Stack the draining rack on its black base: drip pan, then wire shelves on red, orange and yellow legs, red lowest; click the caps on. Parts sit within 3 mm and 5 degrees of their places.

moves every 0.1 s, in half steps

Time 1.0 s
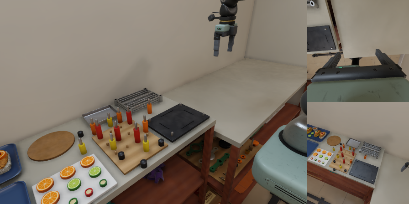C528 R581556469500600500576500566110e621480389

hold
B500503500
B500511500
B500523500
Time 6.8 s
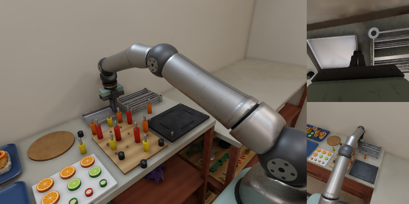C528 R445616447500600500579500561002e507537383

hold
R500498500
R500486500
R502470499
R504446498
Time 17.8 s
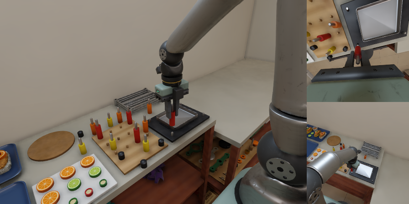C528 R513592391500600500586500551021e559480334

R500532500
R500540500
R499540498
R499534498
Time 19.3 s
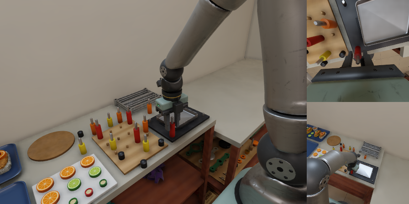C528 R513605391500600500586500551044e552482341

hold
hold
R500490500
R500476500
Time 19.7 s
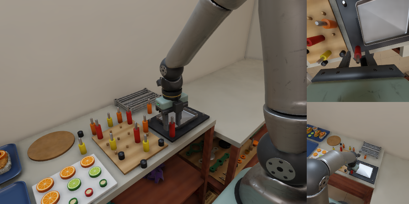C528 R513603391500600500586500551045e553482340

R495454498500496500500
R486430498500488500500
R471426494500478500500
R449440491500470500500
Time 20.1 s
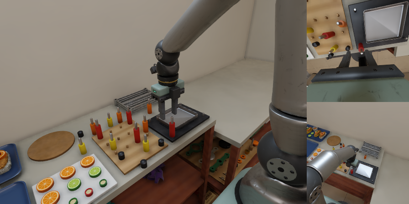C528 R509589390500600500579500561045e558480334

R432464488500466500500
R422486486500466500500
R418502486500466500500
R418510486500466500500
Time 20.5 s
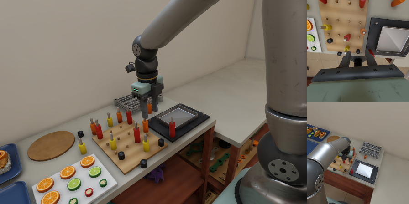C528 R491587387500600500560500580045e552481337

R424516485500470500500
R434520487500480500500
R452520492499490503500
R476514496499496503500
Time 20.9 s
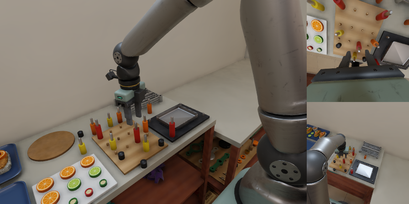C528 R479591385500600500549500587045e543484342

hold
R500502500
hold
hold
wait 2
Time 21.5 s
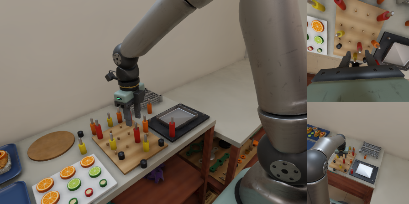C528 R478591385500600500549500587045e543485342

R504510505
R509524509
R508544507
R504558503
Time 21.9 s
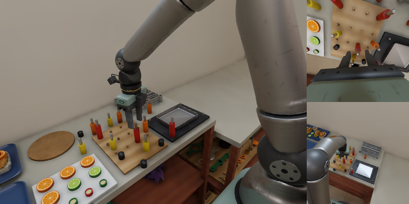C528 R480597386500600500549500587045e541486344

R500554500
R500538500
R500522500
R498510501
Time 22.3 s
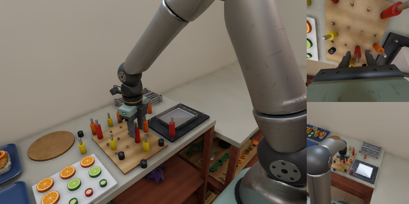C528 R480606386500600500549500587045e537488347

hold
hold
R500500500500500500460
R500500500500500500460
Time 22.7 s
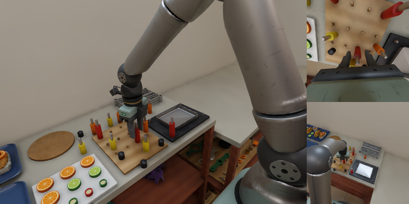C528 R480606386500600500549500587030e537488347

R500500500500500500470
hold
R500498500
R500488500
R502474499
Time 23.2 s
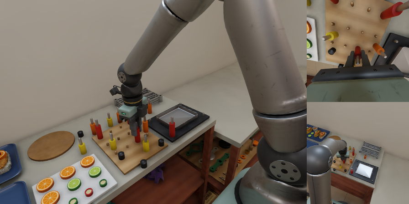C528 R480605386500600500549500587020e537488347

R512460506
R527450514
R553452528
R576462539500498500500
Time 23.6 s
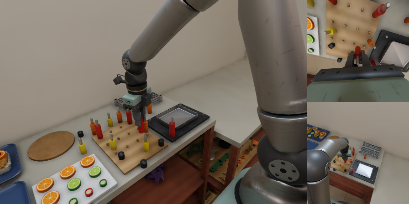C528 R486595389499600500549500587020e545484343

R588474547500494500500
R591482548501492497500
R592490550501490497500
R592494550500490500500
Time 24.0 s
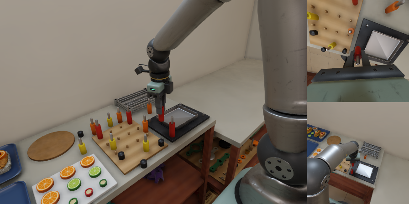C528 R506591400500600500543500590020e554482341

R592496550500490500500
R592496550500490500500
R592496550499490498500
R592498550501490497500
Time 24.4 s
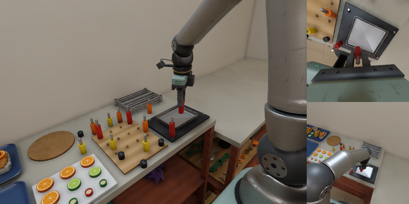C528 R527590411500600499536501593020e558481342

R592500550502492499500
R590500550
R579504545
R562508533
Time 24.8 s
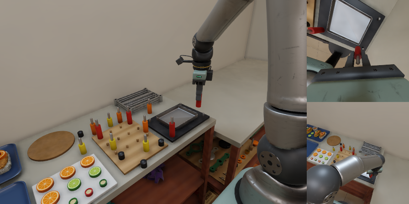C528 R546590421500600500533500594020e561482347

R538508520
R518506509
R504506503
R500502500
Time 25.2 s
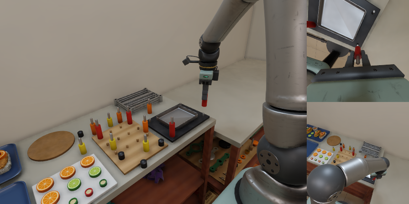C528 R551592424500600500533500594020e562483349

hold
hold
hold
R499516498
R497532499
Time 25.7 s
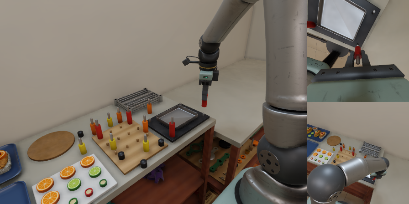C528 R551593424500600500533500594020e561483350

R498540501
R500540500
R500536500
R500528500
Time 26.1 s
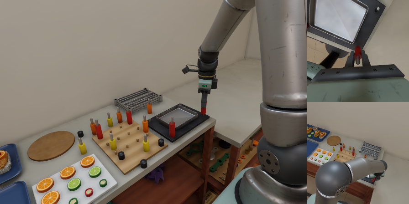C528 R551602424500600500533500594020e560485355

R500524500
R500524500
R500520500
hold
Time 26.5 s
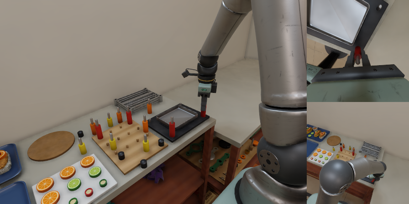C528 R551605424500600500533500594020e559486357

R500506500
R500502500
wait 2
R500500500500500500524
hold
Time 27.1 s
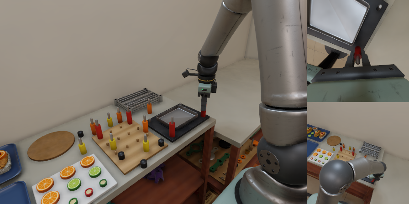C528 R551605424500600500533500594029e559486357

hold
hold
R500490500
R500474500
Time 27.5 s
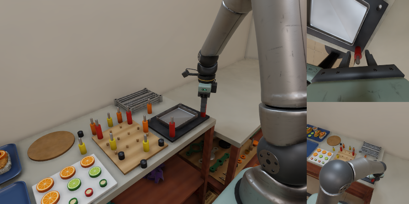C528 R551604424500600500533500594044e559486356

R490454498
R474432492500498500500
R451428485500496500500
R428442479500494500500
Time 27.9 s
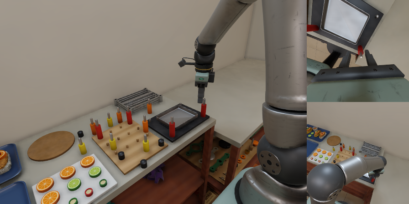C528 R545591422500600501532500595044e561483348

R411462476500492500500
R403478473498490501500
R401490474498490501500
R401498474500490500500
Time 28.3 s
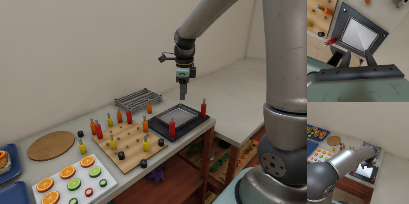C528 R524585417500600500525500597044e557482345

R400502472500490500500
R400502472500490500500
R400504472500490500500
R400504472500488500500
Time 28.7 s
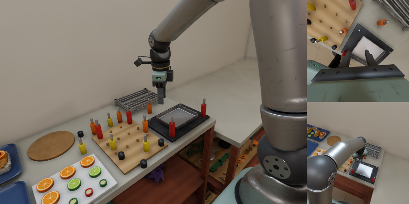C528 R502586410500600500517500598044e550484347

R400506472498488501500
R401504474499490503500
R401504474501490502500
R400504472500490500500
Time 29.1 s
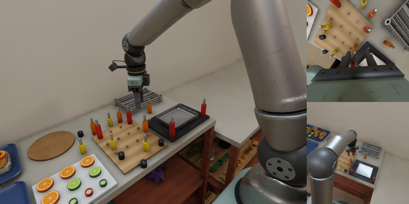C528 R480586404500600500509500600044e541488350

R400506472500490500500
R401506474501490502500
R402506471501490502500
R402508471500492500500
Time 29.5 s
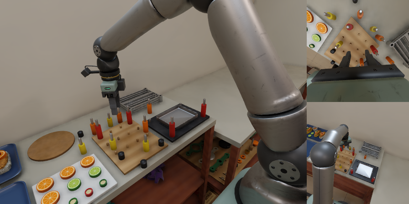C528 R458588398500600500501500600044e529494354

R410512474500494500500
R424514480e447534501
R448512487
R474510492
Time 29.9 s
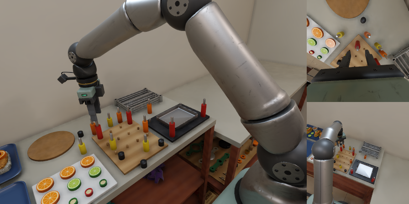C528 R441590393500600500498500600044e517501355

R492506497
hold
hold
hold
hold
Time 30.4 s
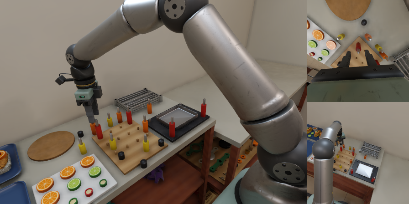C528 R440591393500600500499500600044e516502355

hold
R504512503
R507528506
R504546505
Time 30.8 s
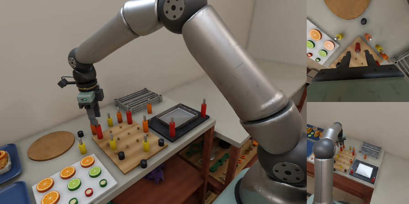C528 R441595394500600500499500600044e516502355

R501556502
R500552500
R500538500
R500520500
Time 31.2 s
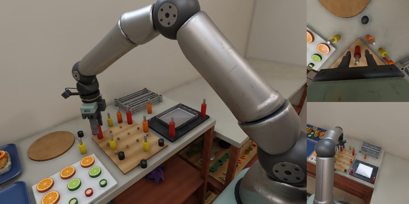C528 R441605394500600500499500600044e513505357

R500508500
R500502500
R500502500500500500460
R500500500500500500460
